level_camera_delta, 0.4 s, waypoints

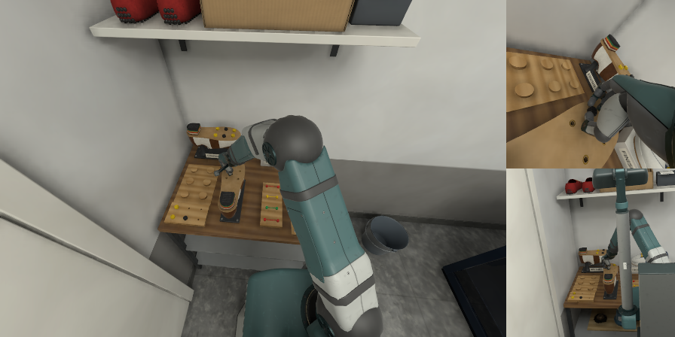R -119 686 559, 0 100 0, -47 0 88, 4, tips 15 33 107, 21 60 109, 7 44 75. Base. Head 5 50. Camera 813, 0 77 64, 100 0 0

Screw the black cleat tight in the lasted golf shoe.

R504501504500501500507t501496499i499506499m500500501 B500500499 E500500
